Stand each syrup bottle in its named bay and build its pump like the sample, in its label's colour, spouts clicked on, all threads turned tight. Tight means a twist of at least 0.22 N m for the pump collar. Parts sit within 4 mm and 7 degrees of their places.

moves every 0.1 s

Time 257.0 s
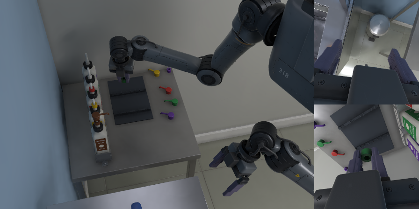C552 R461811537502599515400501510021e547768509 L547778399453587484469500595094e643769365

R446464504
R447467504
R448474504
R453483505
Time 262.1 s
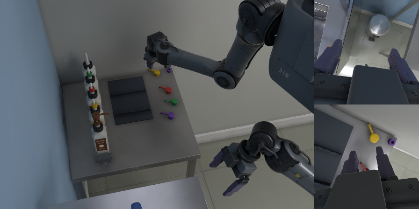C552 R497838584492594534574483565037e566773508 L547778399453587484469500595094e643769365

R541535522501543517500
R538536522500535514500
R534534521500525510500
R522525516500513506500
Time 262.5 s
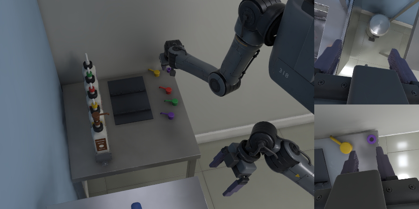C552 R514852593492592538597499523037e561773499 L547778399453587484469500595094e643769365

R511516510500504503500
R504508505500501501500
hold
hold
hold
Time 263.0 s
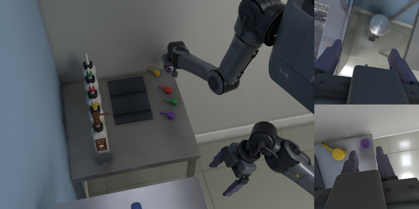C552 R516855595492592538598500521037e560773500 L547778399453587484469500595094e643769365

hold
R498509503
R497518507
R497521509
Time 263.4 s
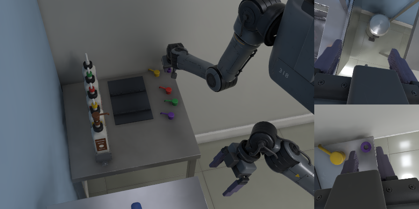C552 R515860597492592538598500521037e559772503 L547778399453587484469500595094e643769365

R497519509
R499512505
R500504501
hold
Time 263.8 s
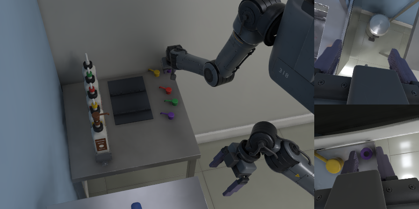C552 R515865599492592538598500521037e557771509 L547778399453587485469500595094e643769365

R500500499500500500462
hold
hold
hold
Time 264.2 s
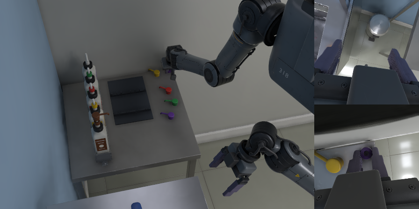C552 R515865599491592538598500521022e557771508 L547778399453587484469500595094e643769365

hold
hold
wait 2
R499496499
R497490498
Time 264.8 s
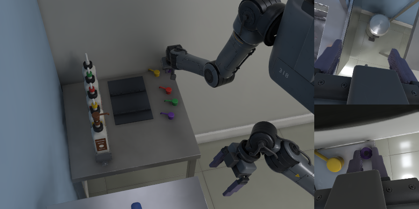C552 R514863599492592538598500522021e557771508 L547778399453587484469500595094e643769365

R492483494
R485478489500499500500
R478473482500497499500
R472469478500496499500
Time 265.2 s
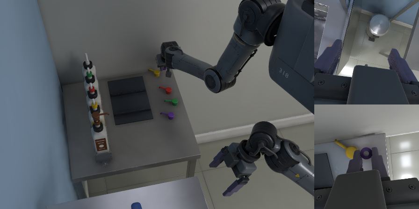C552 R507853593491592538597500524021e557772502 L547778399453587484469500595094e643769365

R464465475500495499500
R458463473500493500500
R454462473500492500500
R452462475499492500500
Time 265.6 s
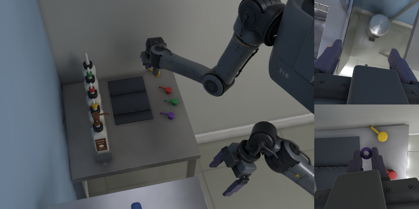C552 R488836581487592537594499535021e555772499 L547778399453587484469500595094e643769365

R451461478499492500500
R450461480500493500500
R450462480500493500500
R449463480500492500500
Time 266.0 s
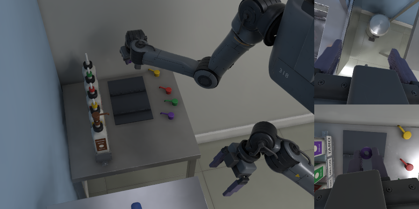C552 R466819572483592535589499545021e547769505 L547778399453587484469500595094e643769365

R449462481500492500500
R449462481500492500500
R449462482500492501500
R449463482499493501500
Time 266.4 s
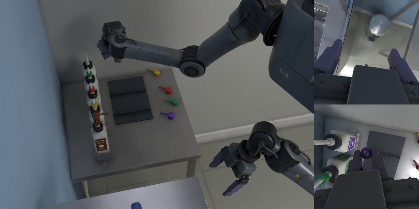C552 R443802564479592533583499555021e533761512 L547778399453587484469500595094e643769365

R450468485
R454476490500498500500
R466489496
R479501500
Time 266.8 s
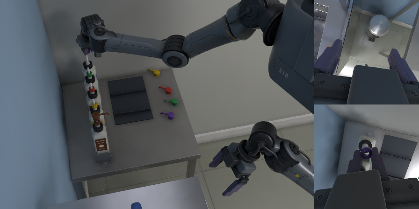C552 R425794561478592532582499558021e517748511 L547778399453587484469500595094e643769365

R491505501
R497502500500500501500
hold
hold
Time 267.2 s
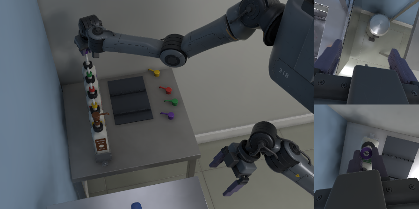C552 R424795561477592532582500558021e515746510 L547778399453587484469500595094e643769365

R501503500
R501506500
R501509500
R500510500
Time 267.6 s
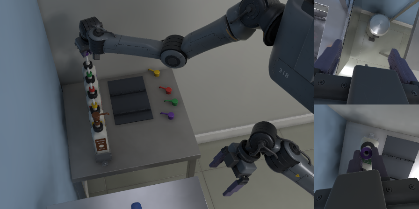C552 R424798561477592532582500558021e515746510 L547778399453587484469500595094e643769365

R500507500
hold
hold
R500510500
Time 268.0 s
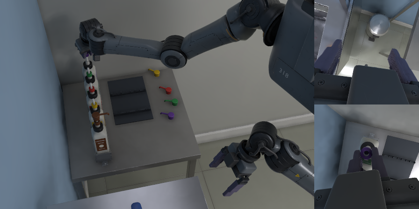C552 R424800561477592532582500558021e515746509 L547778399453587484469500595094e643769365

R500520500
R500520499
R500514499
R500509500
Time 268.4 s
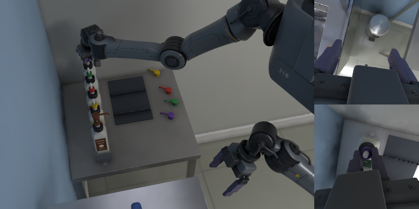C552 R424807561477592532582500558021e515746508 L547778399453587484469500595094e643769365

R500505501500500500516
hold
hold
hold
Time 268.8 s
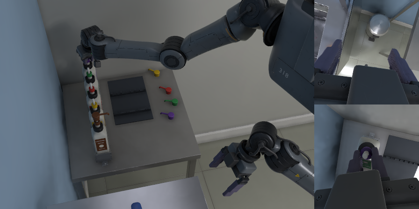C552 R424808561477592532582500558027e515746508 L547778399453587484469500595094e643769365

hold
hold
R500500500
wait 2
R506498495
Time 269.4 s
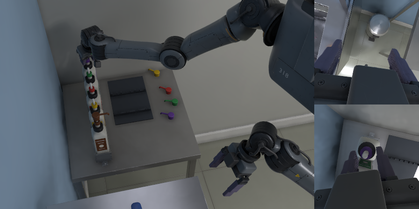C552 R424808561477592532582500558037e515746508 L547778399453587484469500595094e643769365

R513497491
R524501491
R534505496
R543513505
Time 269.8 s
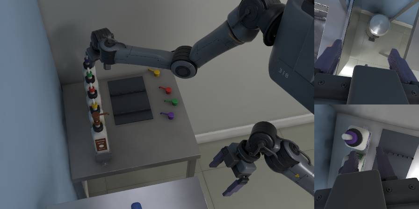C552 R436809558477592532582500558037e525756506 L547778399453587484469500595094e643769365

R549521514498501499503
R552528521498502498500
R552531524498502498507
R551532525498503499500
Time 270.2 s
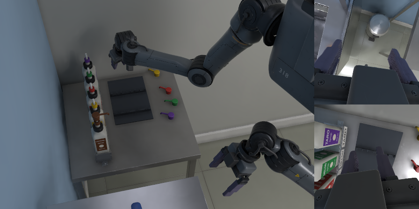C552 R459821567480593529583500556043e541766505 L547778399453587485469500595094e643769365

R550533527498503499508
R548534527498502498500
R548534527498502498500
R548535527498502499500e510504495
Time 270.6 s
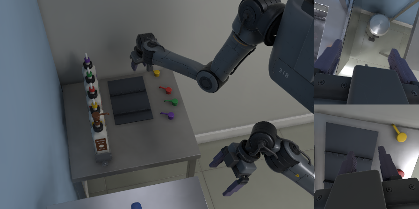C552 R481836579483595527585500553045e550770501 L547778399453587485469500595094e643769365

R547536527498502499500e507503498
R542536525e505502504
R536533523500501499500
R524525516
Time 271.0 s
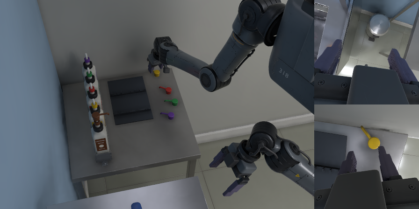C552 R499852589485595526586500551045e553771503 L547778399453587485469500595094e643770365

R513516510
R504508504
hold
R500500500
hold
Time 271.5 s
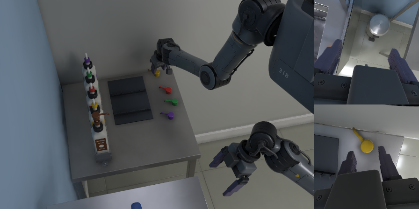C552 R500855591484595526586500551045e553771505 L547778399453587484469500595094e643770365

R500501501
R498509503
R497518505
R496522506
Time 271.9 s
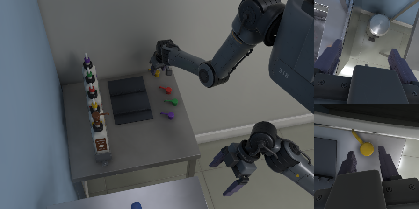C552 R500859592485595526586500551045e551770508 L547778399453587484469500595094e643770365

R497521506
R498513503
hold
hold
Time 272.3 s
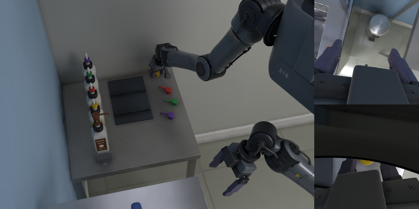C552 R499865594485595526586500551045e549768513 L547778399453587485469500595094e643770365

R500500500499500500460
R500500500500500500460
R500499501500500500460
hold
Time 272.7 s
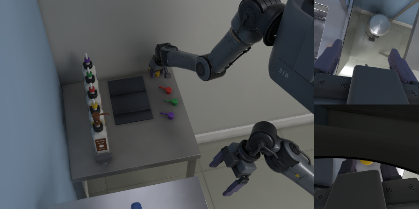C552 R499865593485595525586500551045e549768513 L547778399453587484469500595094e643770365

hold
R500500500500500500467
hold
hold
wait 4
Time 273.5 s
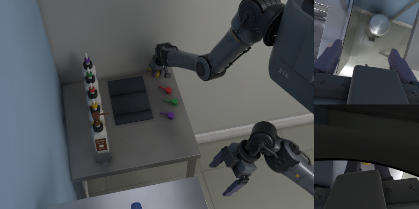C552 R499865594484595525586500551028e549768513 L547778399453587484469500595094e643770365

R500498500 L500498500
R500491500e499491500 L500491500e500491500
R500483500e499482500 L500483500e500482499
R500477500e500479499 L499477500e499478500
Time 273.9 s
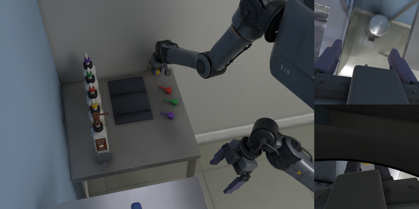C552 R499859594484595525586500551028e549764513 L547773399453587484469500595094e642766365

R500476500e501480498 L500476500e498480502
R500477500e501480498 L500476500e499480502
R500481500e500479501 L500481500e501479499
R500489500e498481504 L500490500e503482497
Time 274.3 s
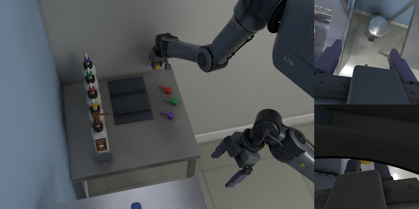C552 R499851593484596525586500551028e549755512 L547764399453587485469500595094e642757365

L500497500
hold
hold
hold
hold
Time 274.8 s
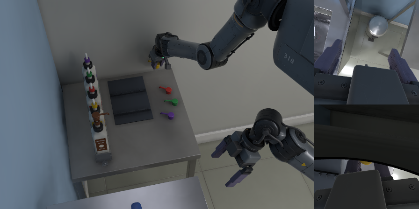C552 R499850593484596525586500551028e549753513 L547763399453587484469500595094e643755365

R499496497
R497493493500499499500
R494492488501497499500
R492491484501494499500
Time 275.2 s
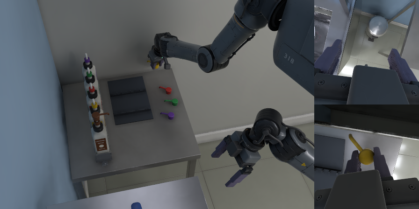C552 R498847591485595526585499553028e550754509 L547763399453587484469500595094e643755365

R490490477501488496500
R486487470503480493500
R482485464503468490500
R481485461502459486500
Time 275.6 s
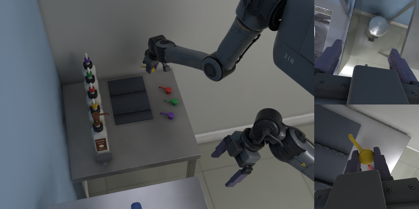C552 R491842578487596524564490577028e556757503 L547763399453587484469500595094e642755365

R480484462502455485500
R479483463500454485500
R479483463499454485500
R477483465498453485500
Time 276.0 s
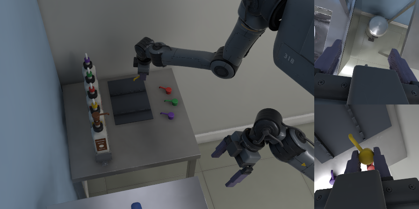C552 R482834561494598519497481598028e562757508 L547763399453587484469500595094e642755365

R476483466497453486500
R476481467496453487500
R475481466494453488500
R475481466493453489500
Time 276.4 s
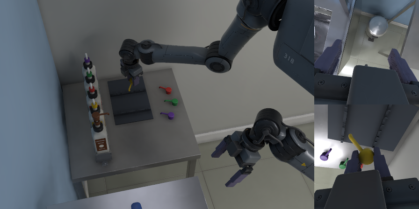C552 R472827546504599512430494571028e555755512 L547763399453587484469500595094e643755365

R475481467493453490500
R476480467492454490500
R477479466490454491500
R477478466489454492500
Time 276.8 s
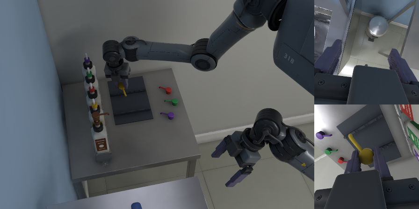C552 R461818531512599505401512506028e541750510 L547763399453587484469500595094e642755365

R478478467489454493500
R479477467488454493500
R481475467486454494500
R482473466485455495500e469477486
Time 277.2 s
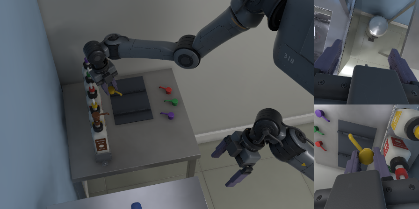C552 R452808516521598499423516438028e525741505 L547763399453587484469500595094e642755365

R483473467486459496500
R483475469487464497500
R480479472490474498500
R478485475493484499500
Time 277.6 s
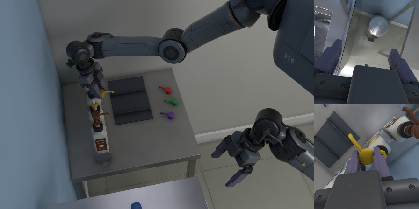C552 R443797502528596493467503406028e512729501 L547763399453587484469500595094e643754365

R483494483497492499500
R489501494499497500500
R495503499
hold
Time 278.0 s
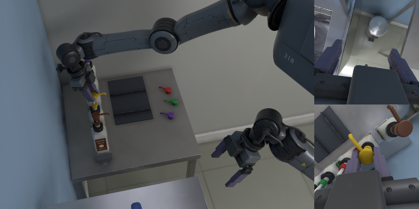C552 R438796498529595493475500403028e506721502 L547763399453587484469500595094e643754365

hold
R500500500
hold
R499501501
R498501502500501500500
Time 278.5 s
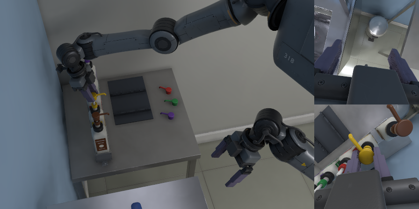C552 R438796498529595493475500403028e506721502 L547763399453587484469500595094e643754365

R498502502
R499504500
R500507499
R500508500
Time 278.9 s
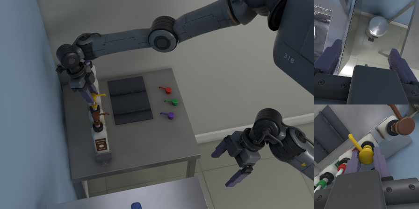C552 R437798498529595492474500404028e505719503 L547763399453587484469500595094e643754365

R500506501
hold
hold
hold
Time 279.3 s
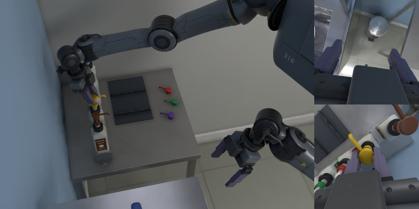C552 R437799499529596492474500404028e505719503 L547763399453587484469500595094e643754365

R502507499
R504514498500500499500
R506517498
R509521497
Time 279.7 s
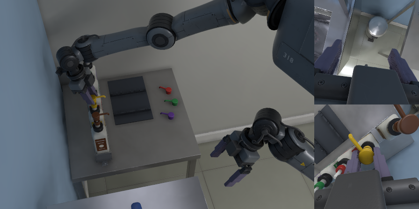C552 R437800499530595493474501403028e504717503 L546763400453587485469500595094e643754365

R511523497
R510521497
R504503499500500500500
hold
